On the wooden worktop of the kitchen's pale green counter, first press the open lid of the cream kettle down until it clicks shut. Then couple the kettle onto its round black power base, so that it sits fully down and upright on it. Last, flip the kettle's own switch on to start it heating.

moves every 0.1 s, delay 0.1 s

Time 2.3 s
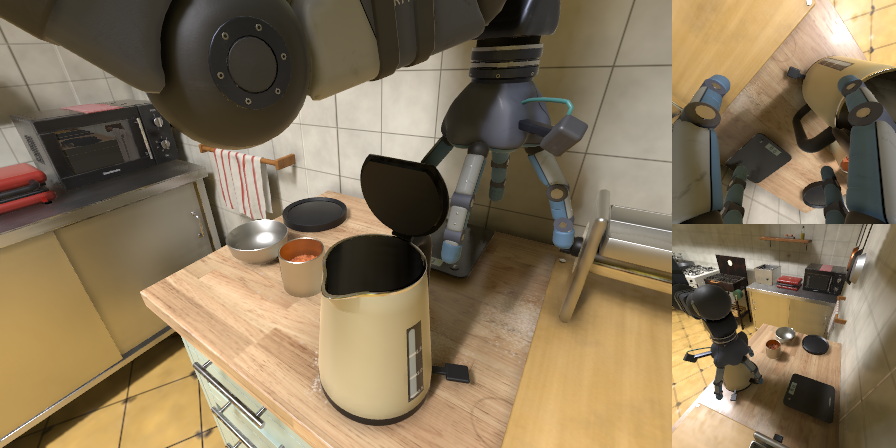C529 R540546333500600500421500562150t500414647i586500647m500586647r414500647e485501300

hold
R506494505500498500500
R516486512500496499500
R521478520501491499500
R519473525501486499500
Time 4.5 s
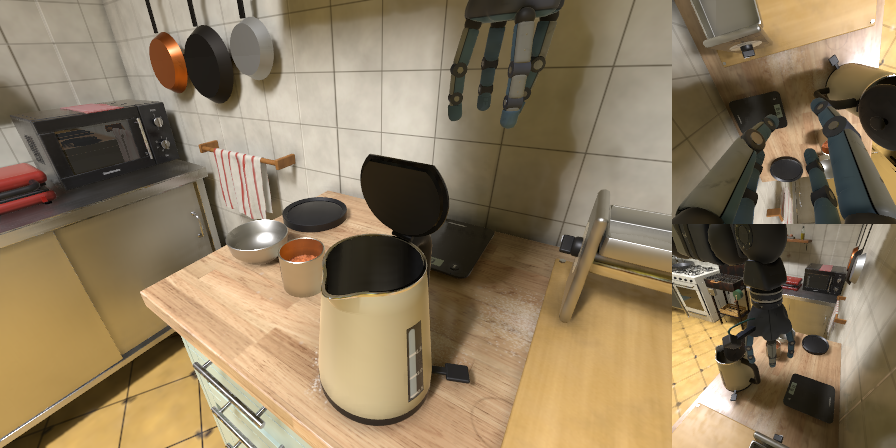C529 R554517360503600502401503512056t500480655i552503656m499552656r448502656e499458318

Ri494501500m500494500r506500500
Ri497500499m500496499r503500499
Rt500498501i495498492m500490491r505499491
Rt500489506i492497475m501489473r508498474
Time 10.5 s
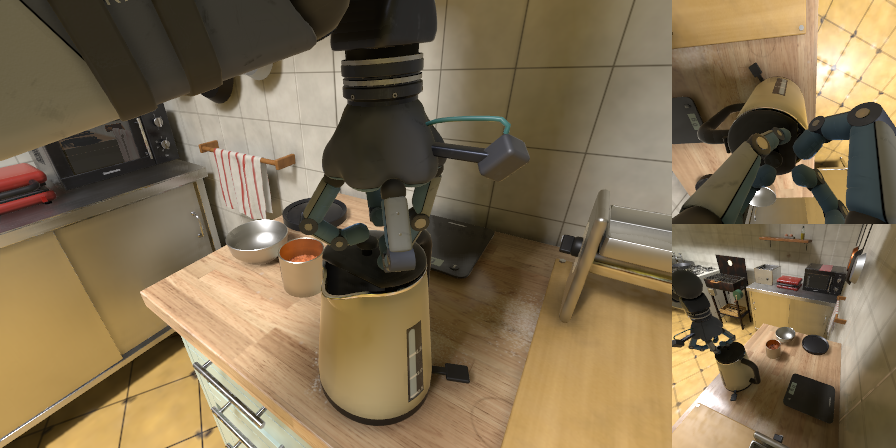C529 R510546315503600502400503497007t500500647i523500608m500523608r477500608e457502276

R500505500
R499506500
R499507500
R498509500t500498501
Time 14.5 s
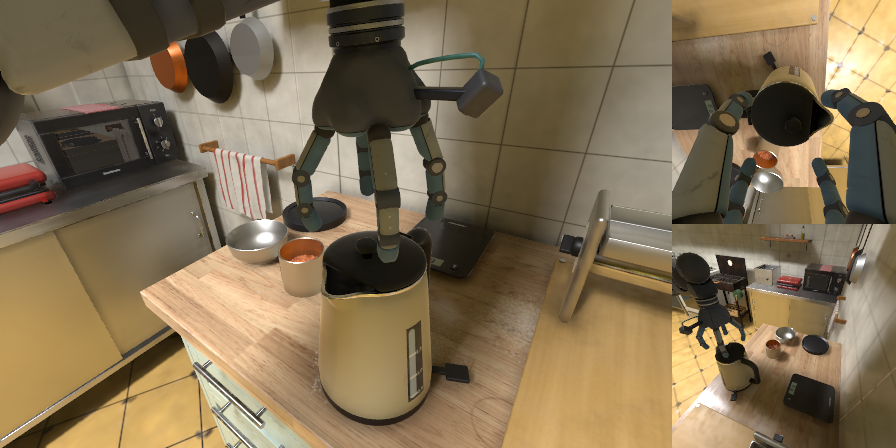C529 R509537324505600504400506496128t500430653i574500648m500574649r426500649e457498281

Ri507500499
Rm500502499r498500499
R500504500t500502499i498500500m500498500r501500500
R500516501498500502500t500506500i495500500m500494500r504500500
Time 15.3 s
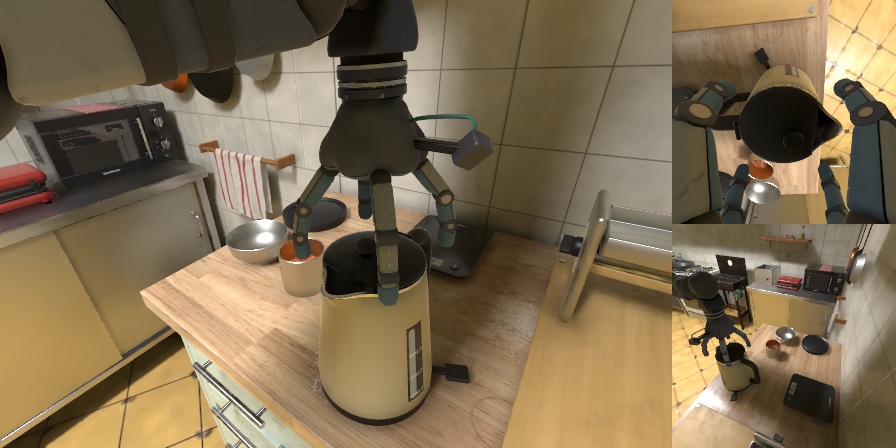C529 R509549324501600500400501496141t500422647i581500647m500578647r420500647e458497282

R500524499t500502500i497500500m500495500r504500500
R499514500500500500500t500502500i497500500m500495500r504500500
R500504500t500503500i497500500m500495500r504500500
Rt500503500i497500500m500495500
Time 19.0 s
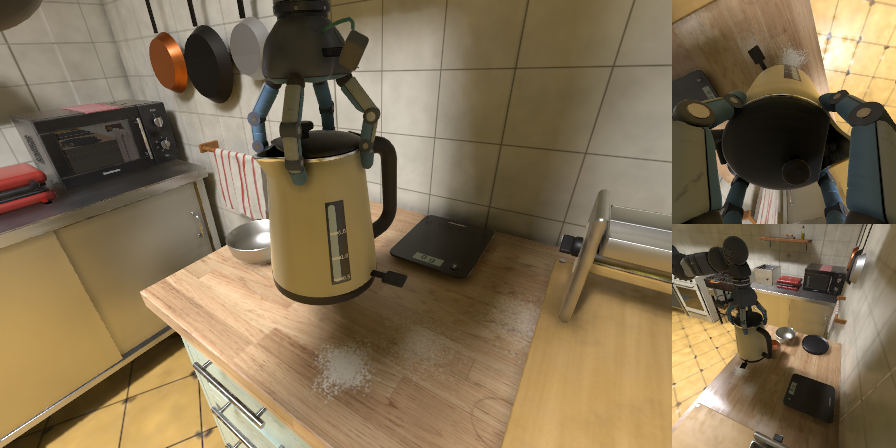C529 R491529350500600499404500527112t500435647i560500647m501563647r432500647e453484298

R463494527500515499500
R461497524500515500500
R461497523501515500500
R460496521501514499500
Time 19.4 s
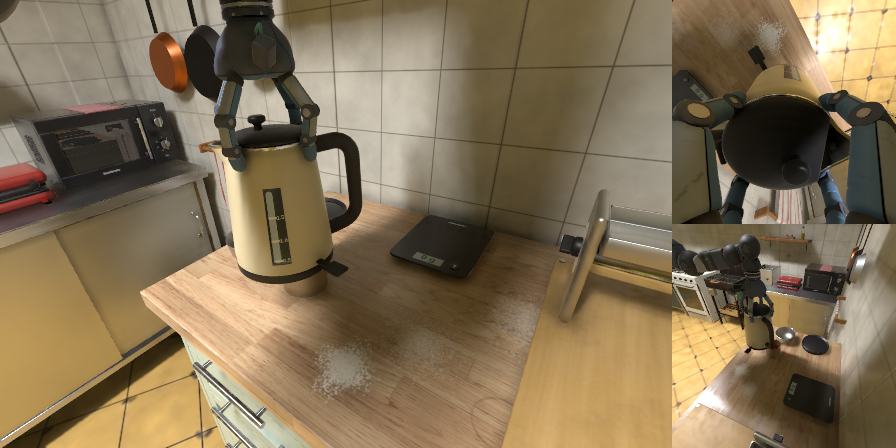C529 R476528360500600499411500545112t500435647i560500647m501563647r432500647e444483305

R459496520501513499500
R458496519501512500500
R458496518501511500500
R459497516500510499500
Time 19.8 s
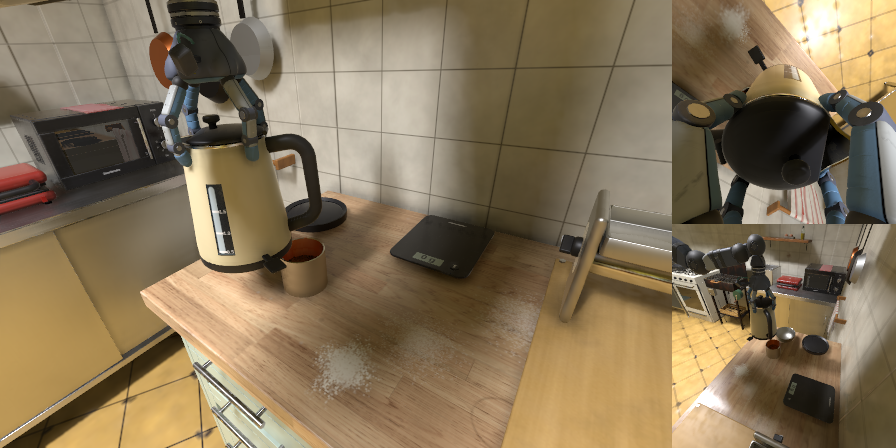C529 R455529369499600500424500564112t500435647i560500647m501563647r432500647e434484309

R461498514500509499500
R467497511500507500500
R475497508501504500500
R487497504501502499500i454499489m498453491r547502494
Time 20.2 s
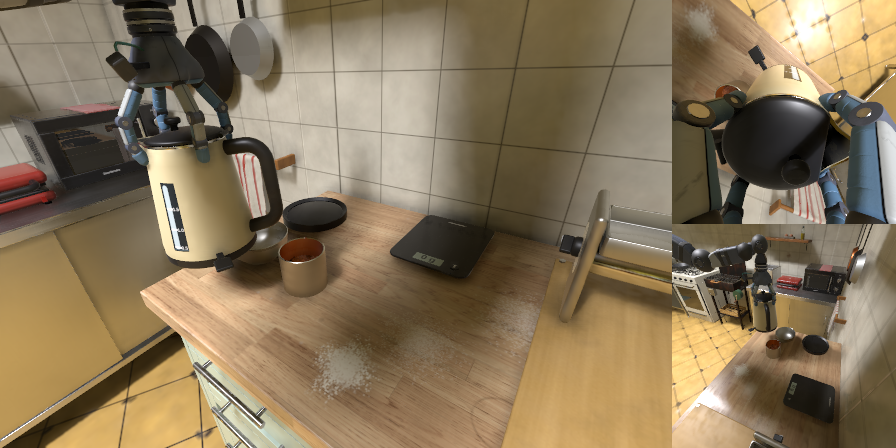C529 R439530374499600499432500573112t500435647i560500647m501563647r432500647e425484312

hold
hold
hold
hold
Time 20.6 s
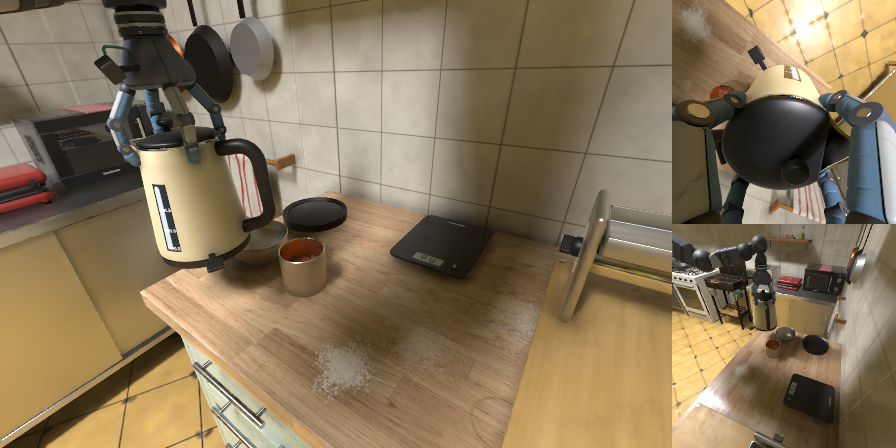C529 R437530375500600500433500574112t500435647i560500647m500563647r432500647e423485312

hold
B502500500
R500495501500500499500 B510501500
B520503500
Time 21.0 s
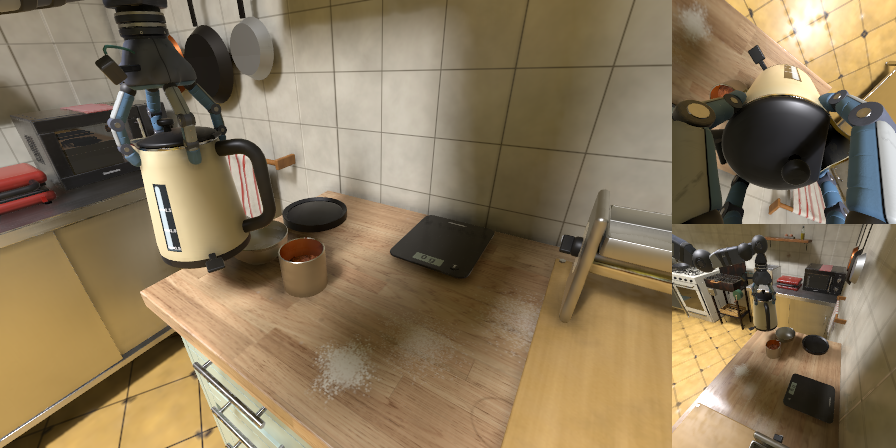C529 R437530375500600500433500574112t500435647i560500647m500563647r432500647e423485312

B531505500
B540506500
B549507500
B555508500
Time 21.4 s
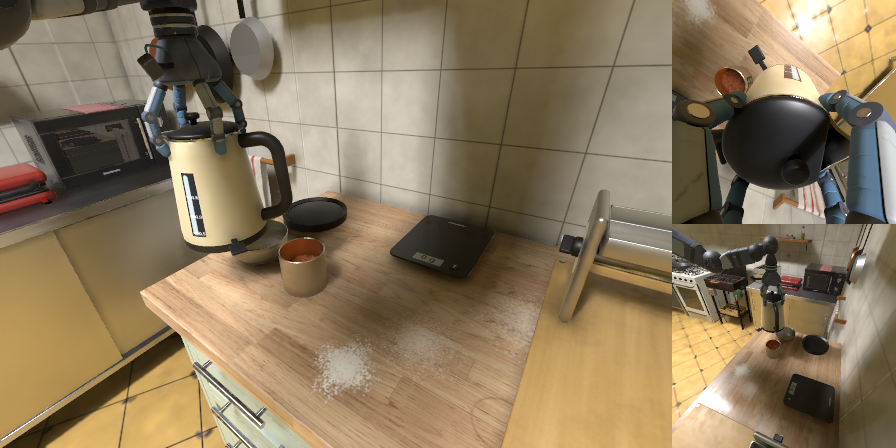C529 R445530388500600500433500574112t500435647i560500647m500563647r432500647e430485323

B560509500
B563509500
B565509500
B565509500
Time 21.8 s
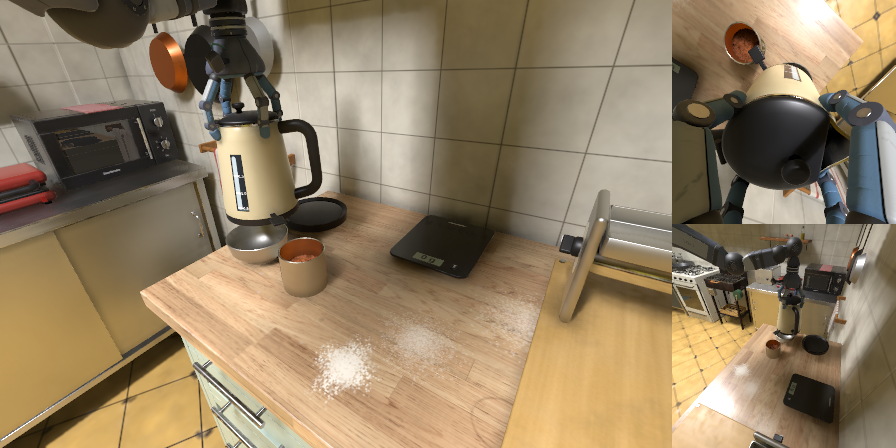C529 R458530412500600500433500574112t500435647i560500647m500563647r432500647e443485346

B564509500
B560509500
B554508500
B547507500
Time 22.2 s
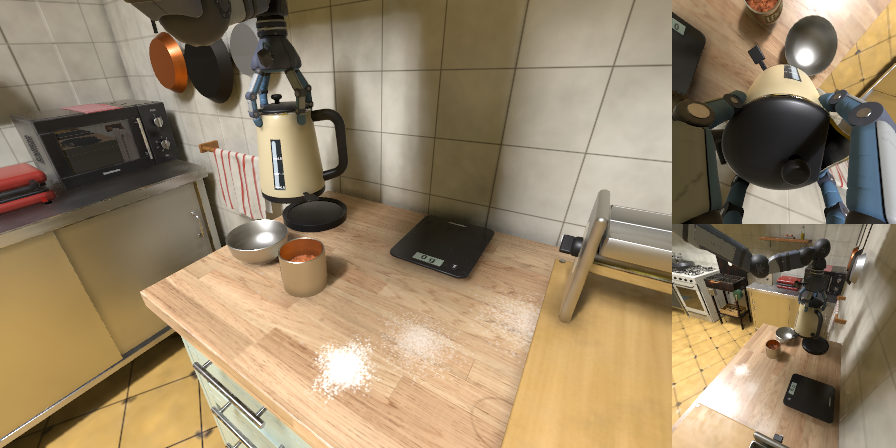C529 R471530434500600500433500574112t500435647i560500647m500563647r432500647e457485371

Rr547503493 B540506500
B531504500
B521503500
B510501500
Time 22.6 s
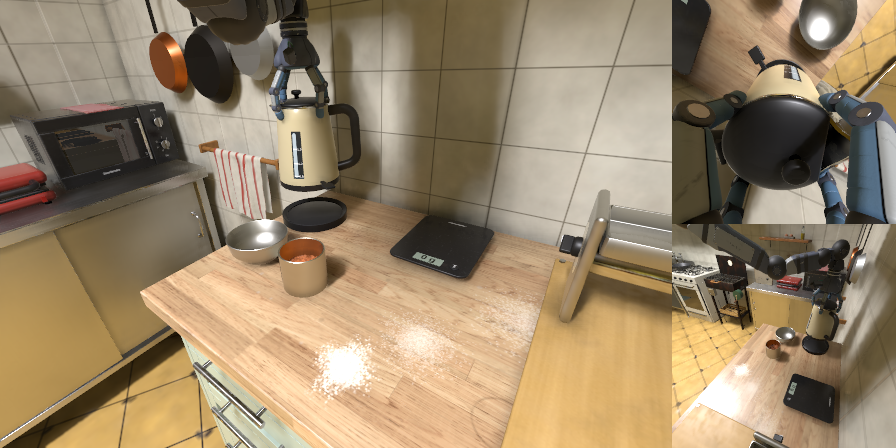C529 R481530451500600500433500574112t500435647i560500647m500564647r432500647e466485387

hold
hold
hold
hold
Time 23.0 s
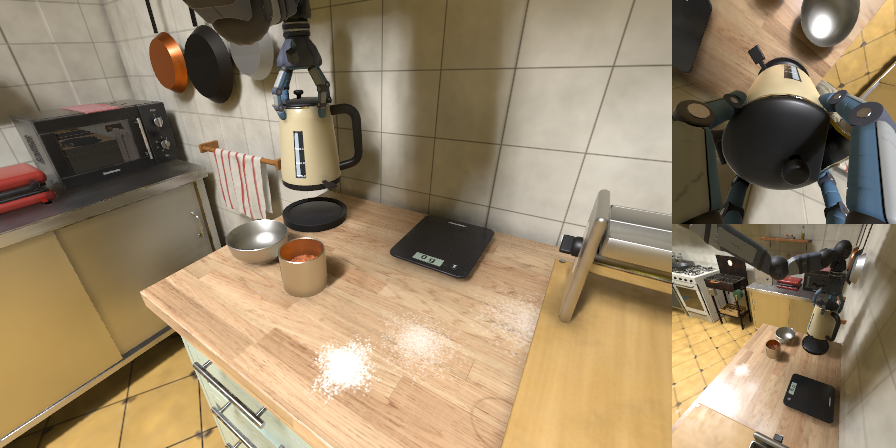C529 R481530451500600500433500574112t500435647i560500647m501564647r432500647e467485389

R500497501
R500505500
R500513499
R500517498
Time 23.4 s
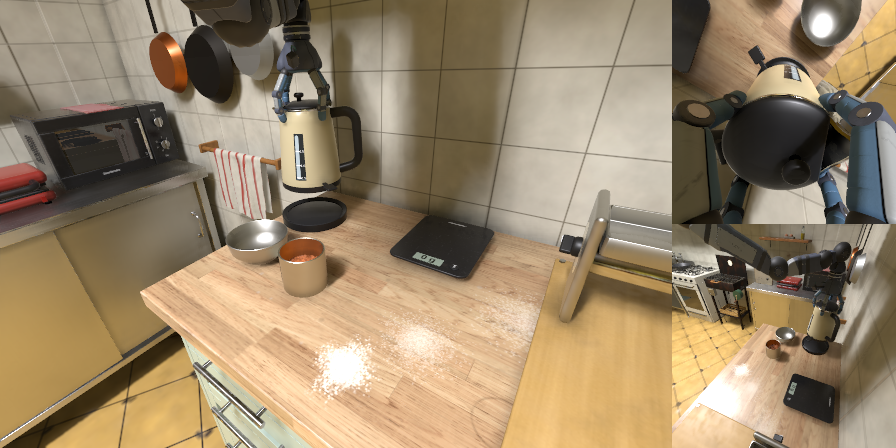C529 R481533451500600500433500574112t500435647i560500647m501564647r432500647e467485388

R500518499
R501518500
R501518499
R500515499
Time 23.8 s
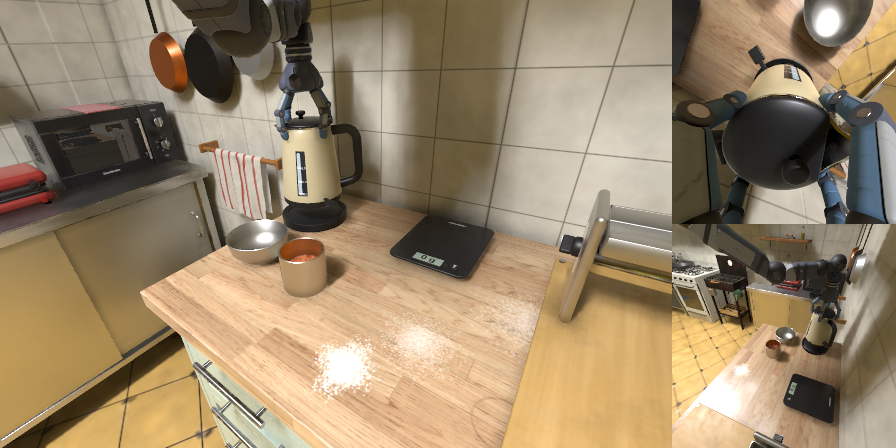C529 R481543450500600500433500574112t500435647i560500647m501563647r432500647e467489386

R500512500
R500507501
R500502501
R500500501
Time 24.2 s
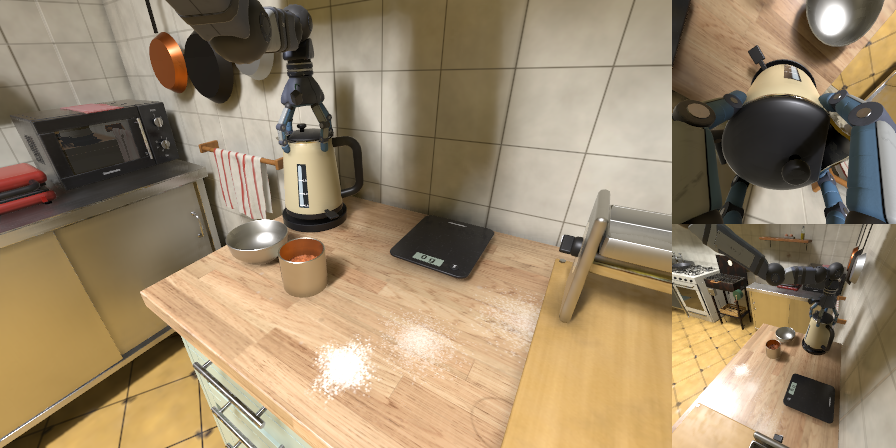C529 R481549450500600500433500574112t500435647i560500647m501563647r432500647e467491385

R500501501
R500502501
R500501502
R500500502
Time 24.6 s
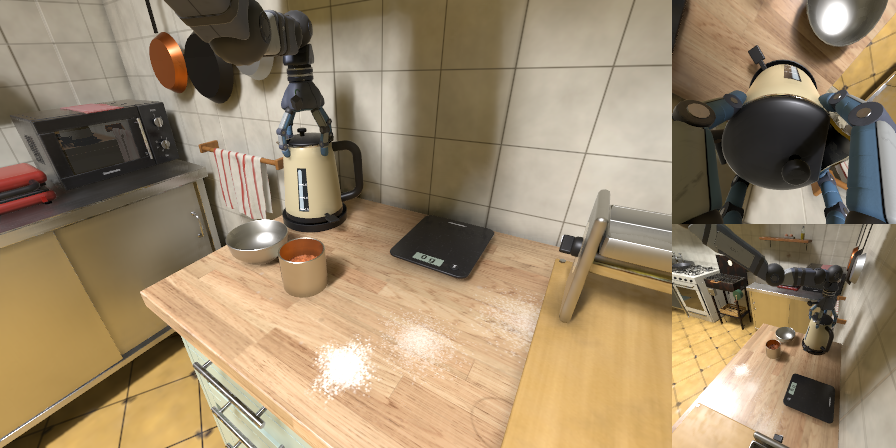C529 R481552449500600500433500574112t500435647i560500647m501564647r432500647e467491385

R501499502
R501499501
R501499501
R500499500
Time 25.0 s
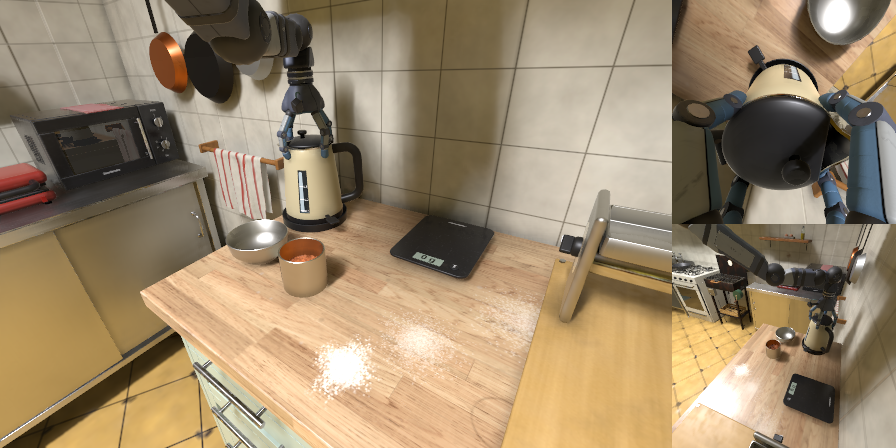C529 R481553450500600500433500574112t500435647i560500647m501564647r432500647e467491385

hold
hold
R500503500500500501500t501517500i476499498m499475499r524502500
R500502500t500499500i500500501m500499500r501500500
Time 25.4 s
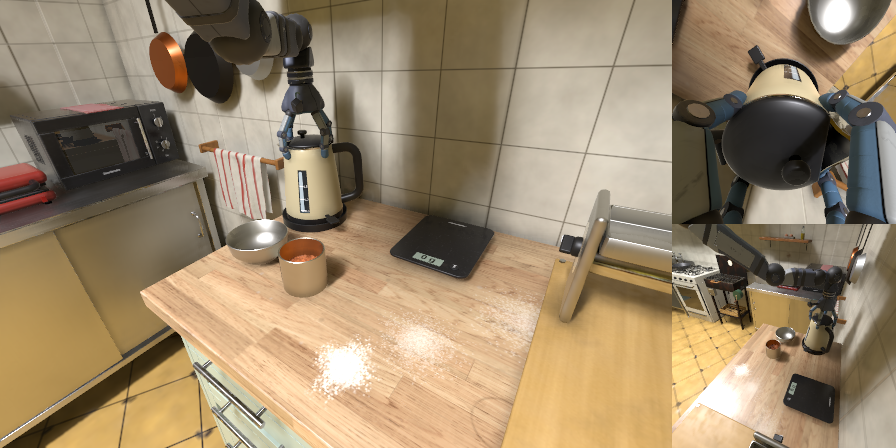C529 R481553450500600500433500574112t500436647i560500647m501564647r432500647e467491385

R500501499i501500500m500501500r499500500
hold
R500500499t500499500m499500500r500500501
R500499499i500499500r500500501
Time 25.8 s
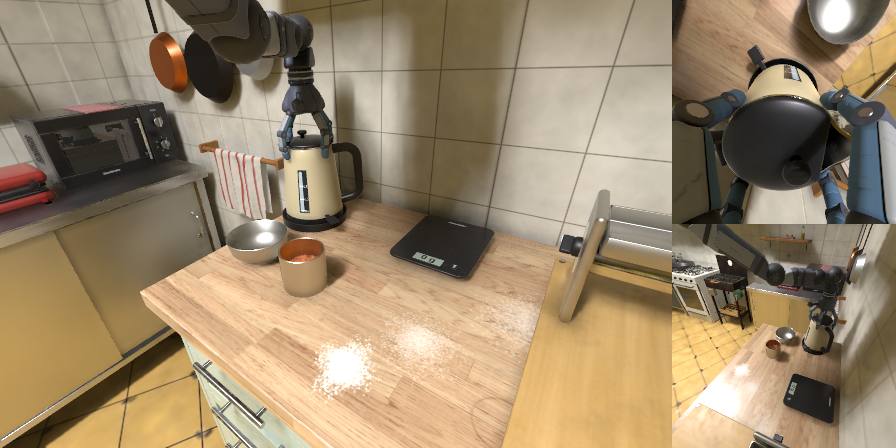C529 R481553450499600500433500574117t500434647i563500647m501566647r430500647e466491385

Rt500495500i504500500m500504500r496500500
R501497500t500492500i512500500m500508500r490500500
R500489500502500499500t500491500i514500500m500513500r487500499
R500481500505500498500t500491500i513500500m500512500r489500499
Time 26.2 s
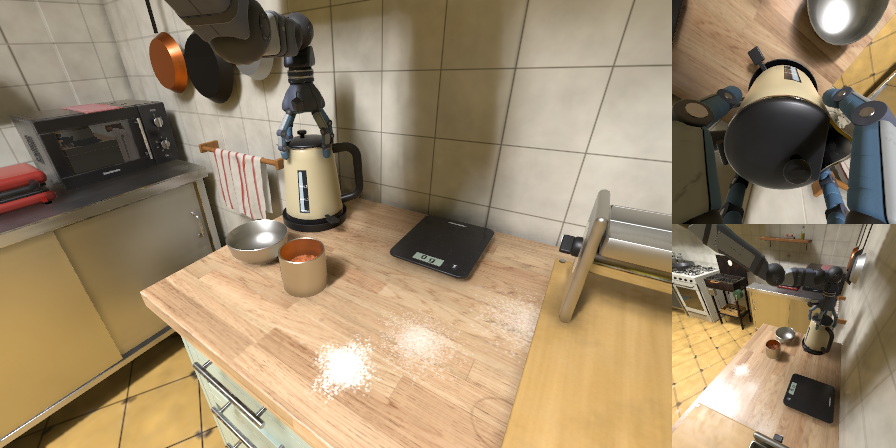C529 R481552450500600500433499574129t500427647i570500647m500572647r423500648e467491385

R501477497508499498500t500493500i511500500m500511500
R502474494509497498500t500494501i510500500m500507500
R505479487509494497500t500494500
R509485481508491496500
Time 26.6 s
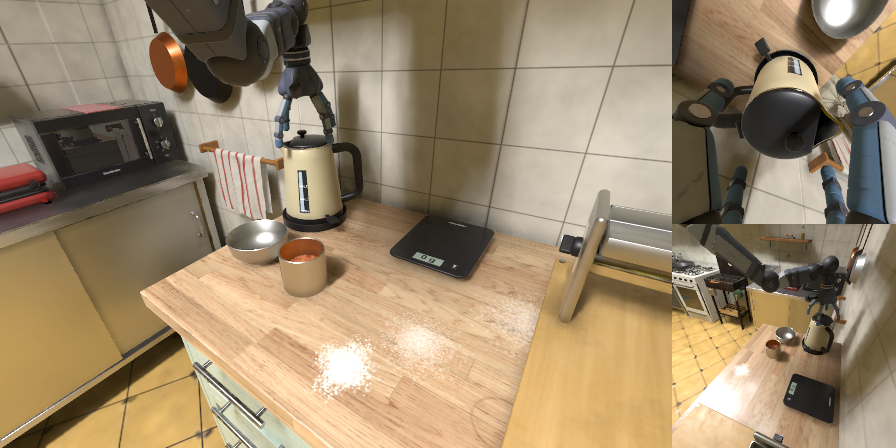C529 R482541449503599513430493571150t500417647i585500647m500585647r414500647e466498379

R512490475508488495500
R514493474508487494500
R515496472507488493500
R516497471507488492500
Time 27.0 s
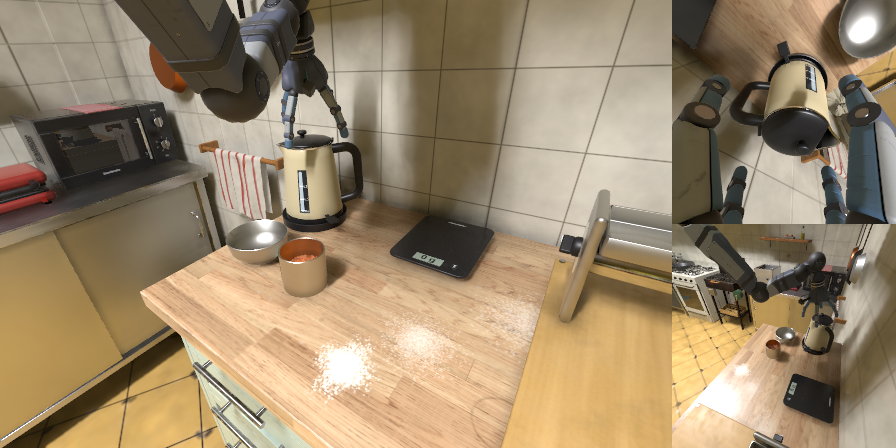C529 R488537438507596526418491557150t500414647i586500647m500586647r414500647e466509368

R516499469507490491500
R515502469508492491500
R513504471508495492500
R510505476507498493500
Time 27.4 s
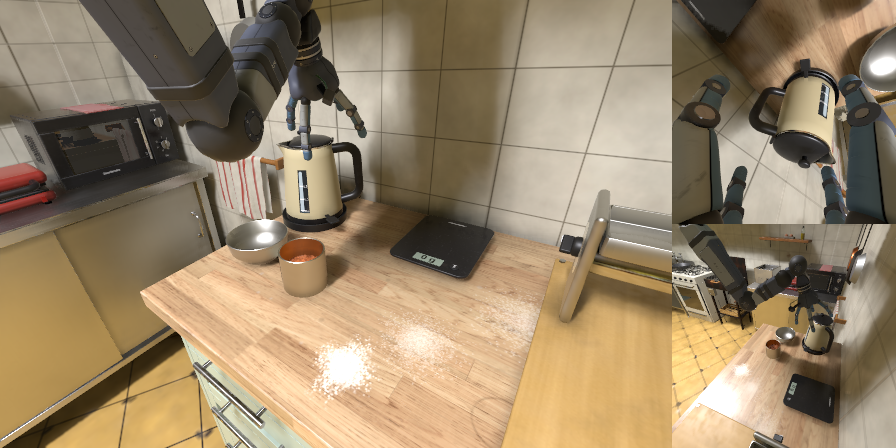C529 R495537425515591539410496544150t500414647i586500647m500586647r414500647e465519353

R505503487504499496500
R502501496
hold
hold
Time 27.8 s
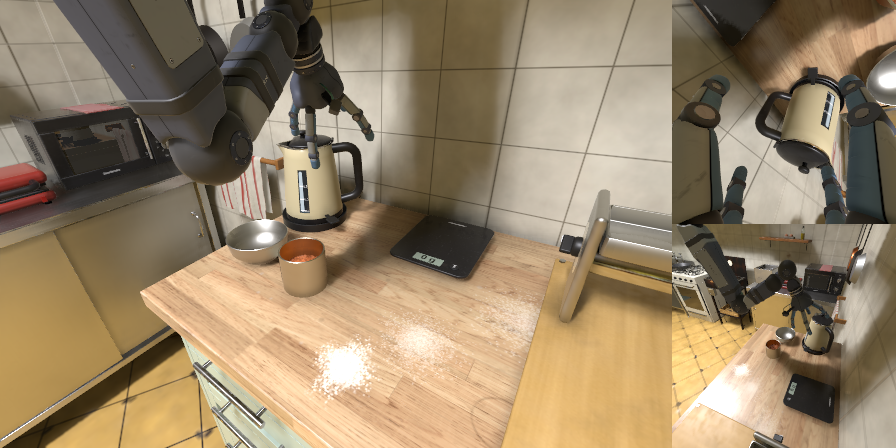C529 R497538420519588544409498542150t500414647i586500647m500586647r414500647e463523343

hold
hold
R499500500
R499500499
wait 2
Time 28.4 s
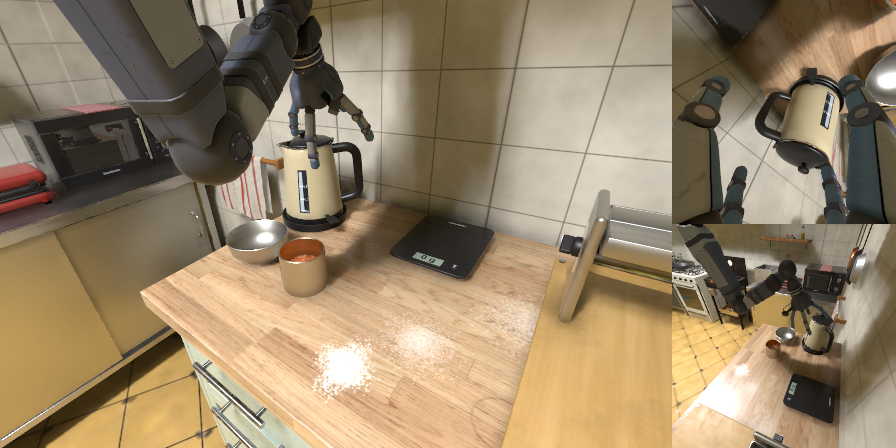C529 R497538420519588544409498542150t500414647i586500647m500586647r414500647e463523343

hold
Rt500506503i496500501m500497502r503500502
Rt500534510i488501505m499484506r518501507
Rt500566508i465503510m499462510r541502510
Rt500589492i445504508m499450508r553502508
Rt500583474i447503504m499452504r548502503
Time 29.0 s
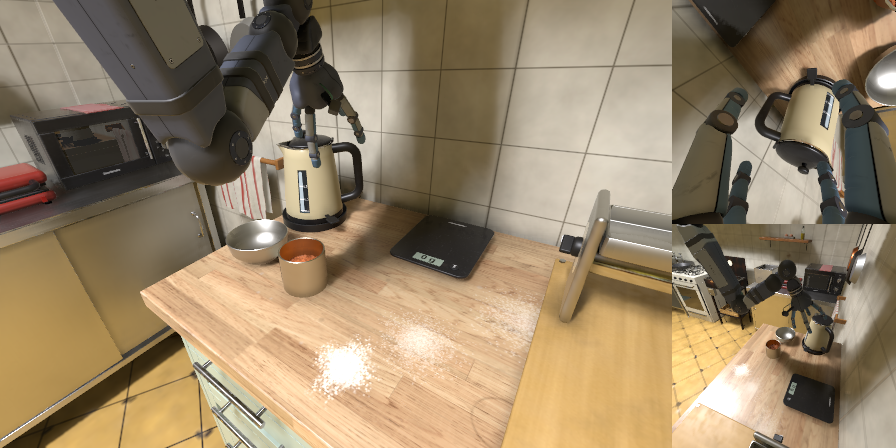C529 R497538420519588544409498542129t500434654i580501650m500578650r423501651e463523343

Rt500552475m500470500r530501499
Rm500485499
Rt500505496i493500498m500493499r506500498
Rt500495504i490499492m500489492r513499490
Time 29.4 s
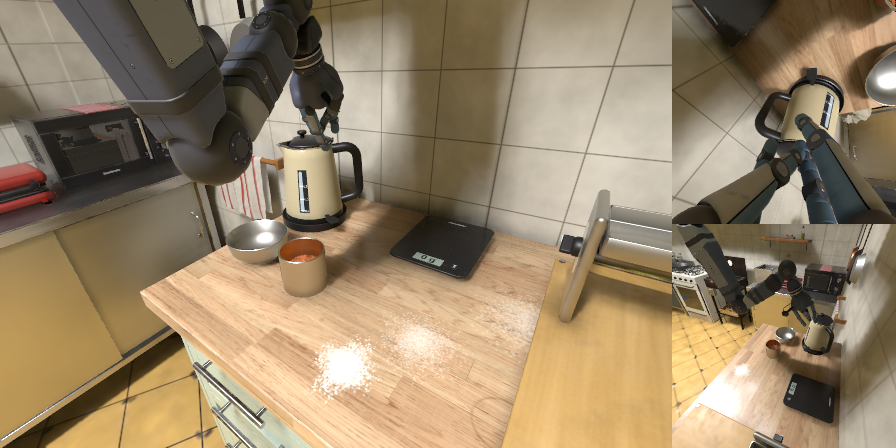C529 R497538420519588544409498542000t500524635i524504656m499531657r475503656e463523343

Rt500489507i495497476m501487475r506498476
Rt500480511i502496460m501492458r498498460
Rt500481509i509497465m501498461r491498466
Rt500478511m501493468
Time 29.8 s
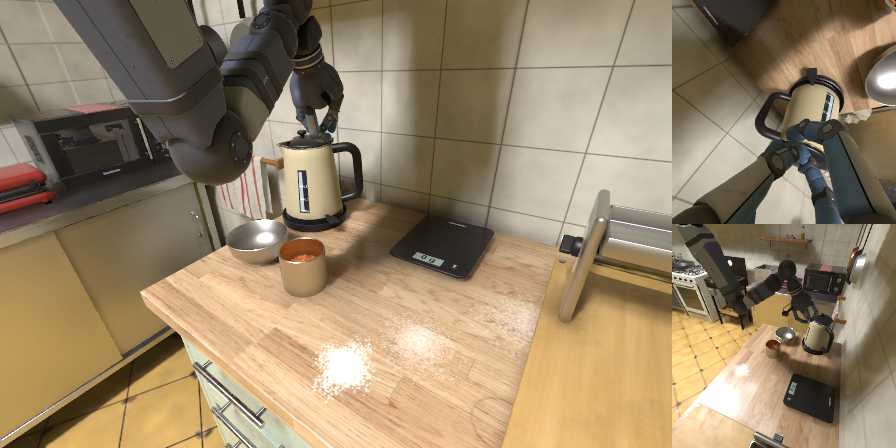C529 R497538420519588544409498542000t500521636i512501633m499528642r488501632e463523343

Rt500491503m500501484
Rt500495501i504500497r496500497
Rt500499500i502500496r497500497
R499508501r498500497
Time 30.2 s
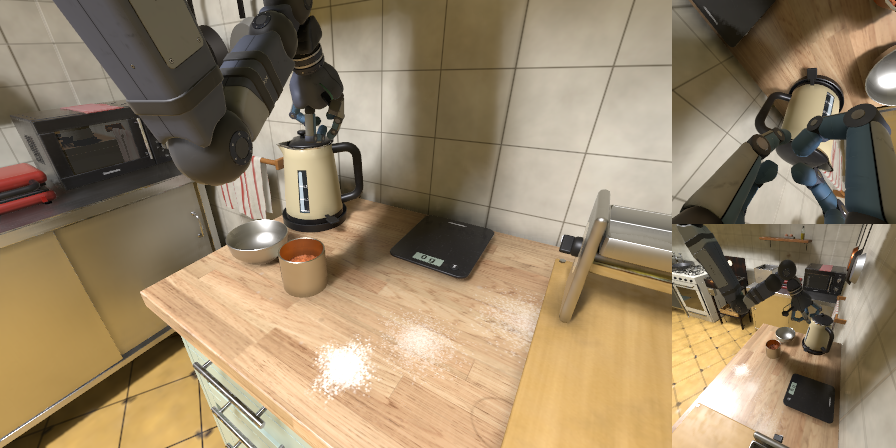C529 R497538420519588544409498542007t500501646i522500612m500523609r479500612e463523343

R499520502502498498500m500500499
R498533502503497497500r500500499
R498542502504496496500
R498546504505496495500
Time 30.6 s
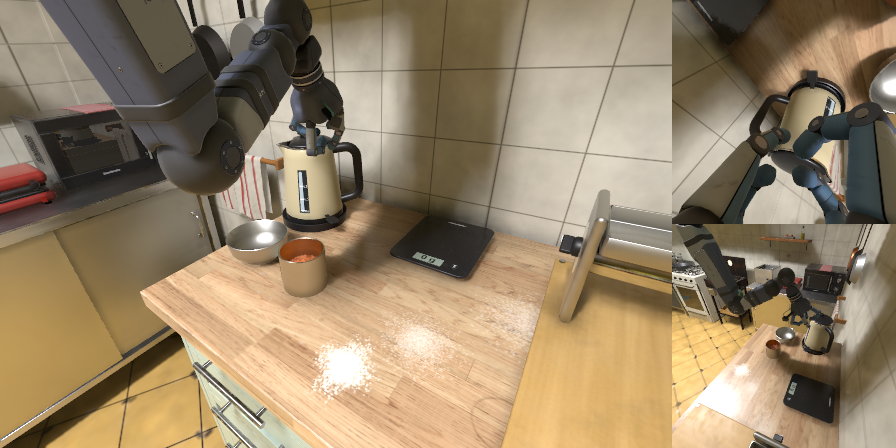C529 R496546421520587546408499540008t500500647i523500608m500524608r477500609e461525338

R498549503506496495500
R498548503506496496500
R498545503505496496500
R498539503504498497500
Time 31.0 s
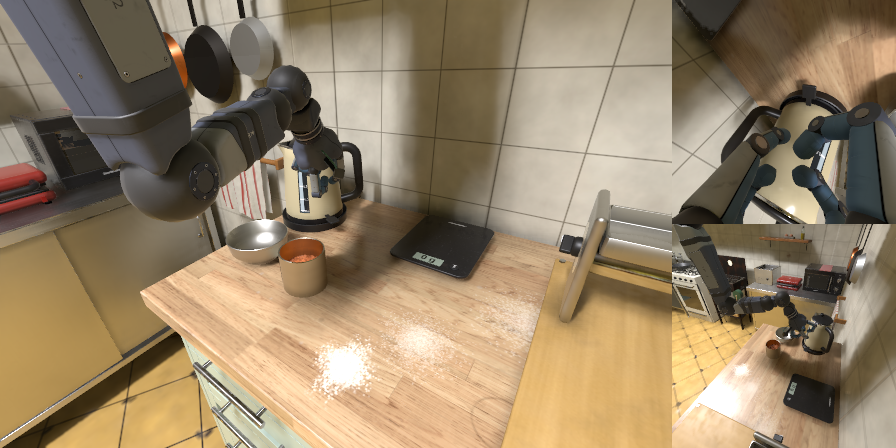C529 R495564422522582552406502535008t500500647i523500608m500524608r477500609e456527328

R498534502502499498500
R499529502501499499500
R499524503
R499518502
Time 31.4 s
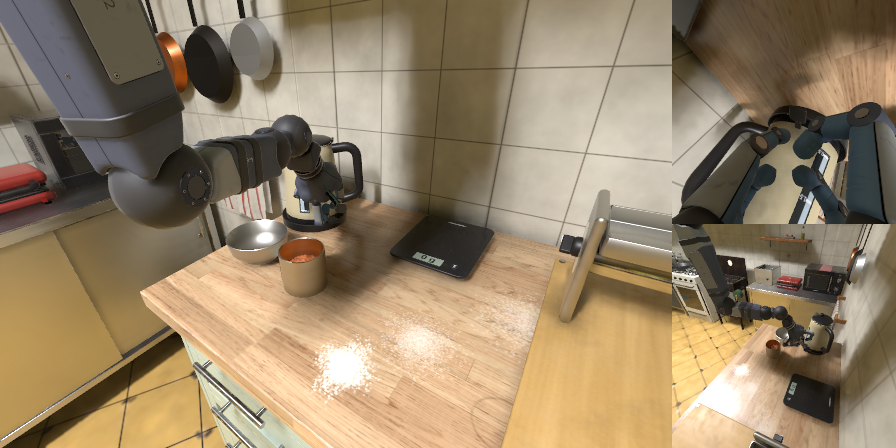C529 R495581423523579557405504532008t500500647i523500608m500524608r477500609e455527326

R499512501
R500509500
R500508500
R500507500
